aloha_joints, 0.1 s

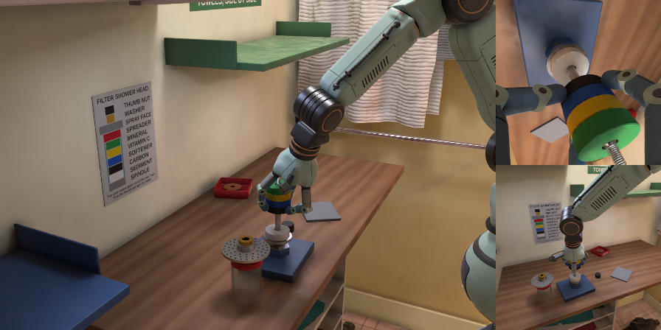R joints -41 17 107 -39 44 89, 419 265 144, 35 -14 -92, 86 -33 38, 47, tips 0 -22 135, 33 16 147, -33 16 146. Torso joints 229. Base. Camera 8 1182 599, 45 -83 -34, -88 -47 -1
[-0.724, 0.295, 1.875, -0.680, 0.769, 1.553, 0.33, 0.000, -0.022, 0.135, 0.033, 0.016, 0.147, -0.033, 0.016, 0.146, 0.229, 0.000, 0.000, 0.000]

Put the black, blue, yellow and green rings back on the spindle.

[-0.716, 0.336, 1.892, -0.714, 0.719, 1.597, 0.23, 0.000, -0.020, 0.135, 0.021, 0.013, 0.144, -0.021, 0.013, 0.143, 0.229, 0.000, 0.000, 0.000]
